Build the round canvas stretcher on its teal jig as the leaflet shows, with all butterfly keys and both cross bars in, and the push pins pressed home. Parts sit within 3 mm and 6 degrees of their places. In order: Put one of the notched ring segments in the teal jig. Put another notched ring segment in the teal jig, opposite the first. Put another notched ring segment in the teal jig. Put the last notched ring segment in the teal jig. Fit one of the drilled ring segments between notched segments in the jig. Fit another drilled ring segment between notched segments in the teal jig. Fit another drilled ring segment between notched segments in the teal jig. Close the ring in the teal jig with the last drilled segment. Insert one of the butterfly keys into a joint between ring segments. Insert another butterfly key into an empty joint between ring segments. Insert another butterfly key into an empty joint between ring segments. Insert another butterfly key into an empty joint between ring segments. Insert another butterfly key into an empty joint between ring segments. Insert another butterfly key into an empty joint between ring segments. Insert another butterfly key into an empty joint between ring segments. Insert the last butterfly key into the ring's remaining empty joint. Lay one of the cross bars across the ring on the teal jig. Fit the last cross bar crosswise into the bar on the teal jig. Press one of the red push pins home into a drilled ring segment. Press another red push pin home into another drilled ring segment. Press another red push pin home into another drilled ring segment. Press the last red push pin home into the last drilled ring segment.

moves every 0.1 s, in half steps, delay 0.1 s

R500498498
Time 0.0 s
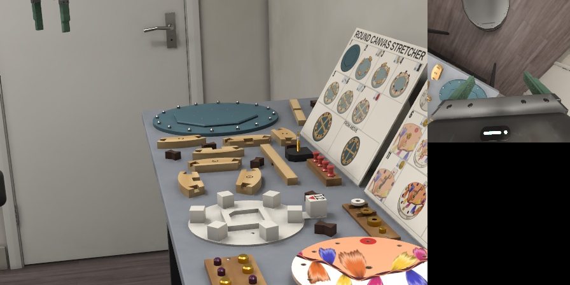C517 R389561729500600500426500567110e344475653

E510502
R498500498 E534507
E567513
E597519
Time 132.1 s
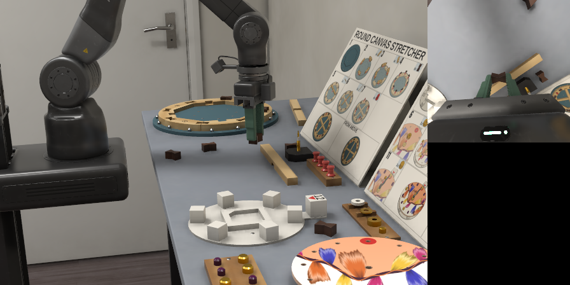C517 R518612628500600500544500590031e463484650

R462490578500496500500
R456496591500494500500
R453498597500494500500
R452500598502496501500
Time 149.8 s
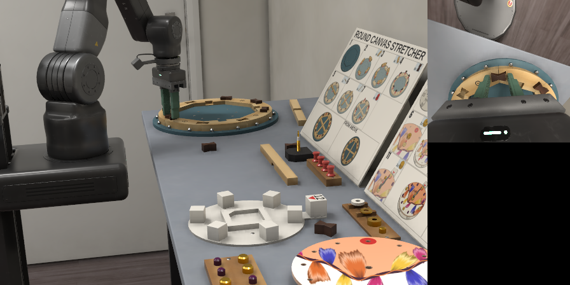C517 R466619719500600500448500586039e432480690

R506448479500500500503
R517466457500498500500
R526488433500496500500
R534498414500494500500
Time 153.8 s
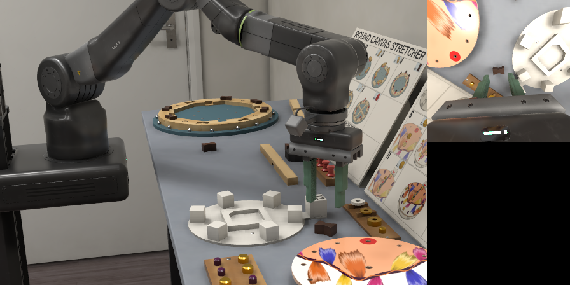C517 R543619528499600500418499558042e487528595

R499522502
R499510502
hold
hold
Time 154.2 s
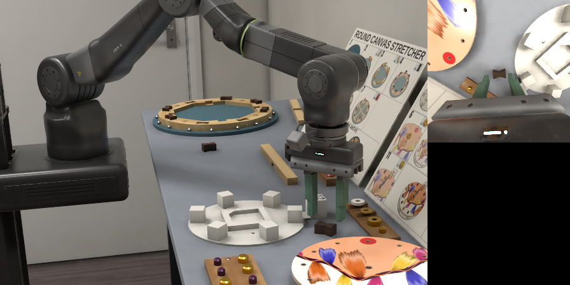C517 R543622528500600500418500558042e488529595

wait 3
R494496505
hold
R497496503
hold
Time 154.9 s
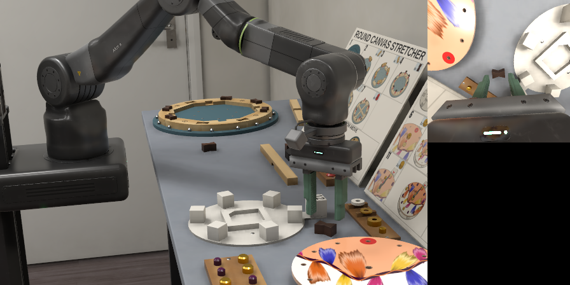C517 R543622529500600500418500558042e487528595

hold
R498506501
R498514501
R498518501501502498500
R499516502
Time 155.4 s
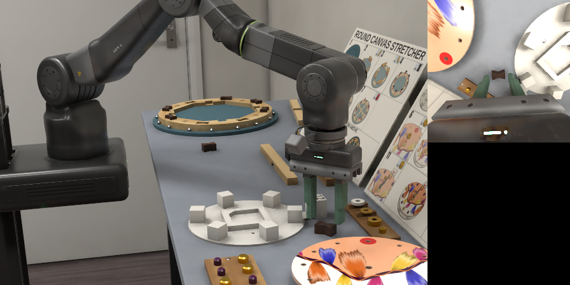C517 R543624529500600500419500558042e488529595

R498512501500500500500
R498508501
hold
hold
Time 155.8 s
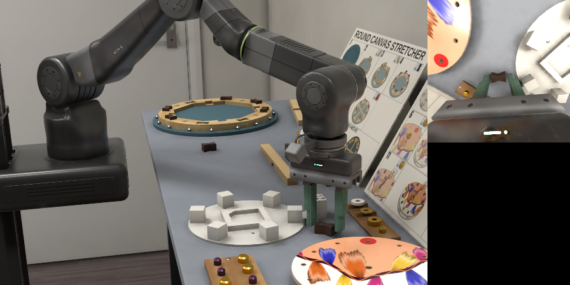C517 R543627529500600500419500558042e488531594

R498496501500500500460
R499498502500500500460
R499498502500500500460
R497498503500500500461
hold
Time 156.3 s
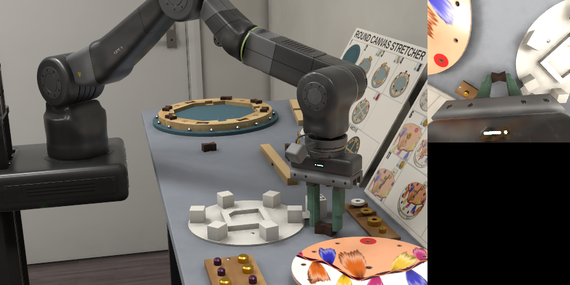C517 R543627529500600500419500558031e489531594

R498498501
hold
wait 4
R498476501
R498452501
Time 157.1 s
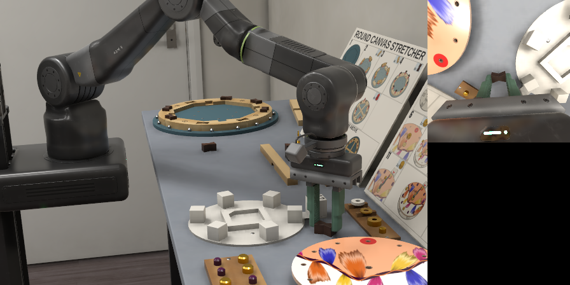C517 R543627529500600500419500558031e488531594

R496422505
R494408513
R487426536501498498500
R480458561501496498500
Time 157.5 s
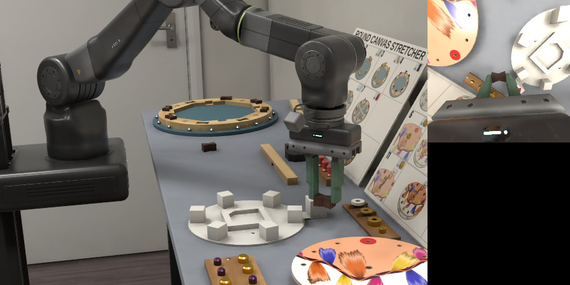C517 R542610531500600500419500558031e484520599

R473478584500494500500
R467488599501492502500
R465492604502492501500
R465494604500494500500
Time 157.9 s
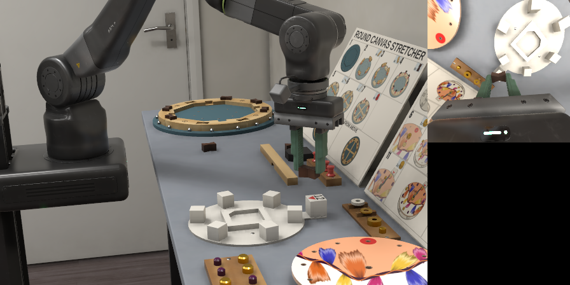C517 R537606547500600500416500555031e479508608

R465496604500494500500
R467498605502492501500
R467498605502494501500
R465500604500494500500
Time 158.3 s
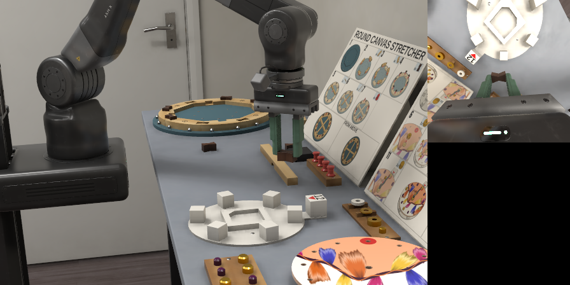C517 R529606573500600501413500550031e470493625

R464500606500492500500
R465500604500492500500
R465500604502494501500
R465500604502494501500
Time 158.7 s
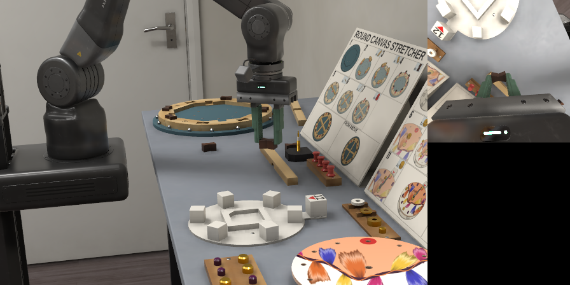C517 R521606596501600500411500545031e463486637

R467502605500492500500
R467502605500492500500
R465502604502494501500
R465502604502494501500
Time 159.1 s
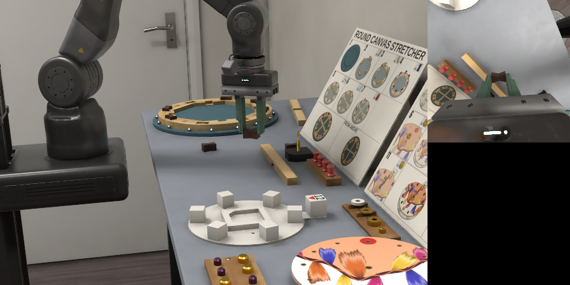C517 R515607616500600500409500540031e457482646

R465502604500492500500
R467502605500492500500
R467502605502494501500
R467502605502494501500
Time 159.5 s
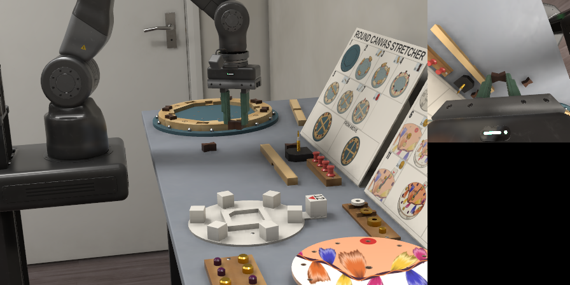C517 R507608642500600499406500535031e448478658

R467502605502492501500
R467502605502492501500
R467502603502494501500
R467502603502494501500
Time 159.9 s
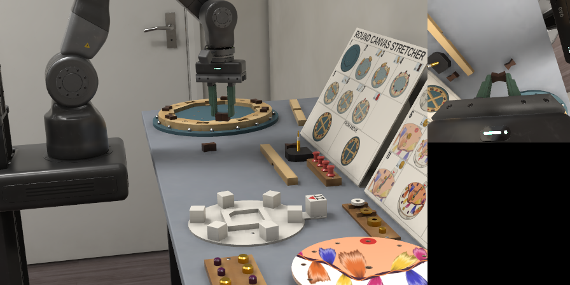C517 R500608663500600500405500530031e443477664

R467502605502494501500
R467502605502492501500
R470500602502492501500
R472502596502494501500
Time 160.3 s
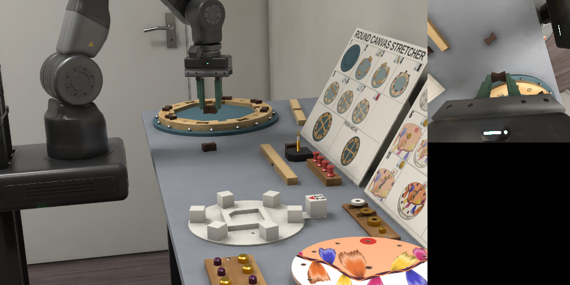C517 R492609688500600499403500525031e438477673

R477512577502496501500
R485520552502496501500
R494530527
R497536510
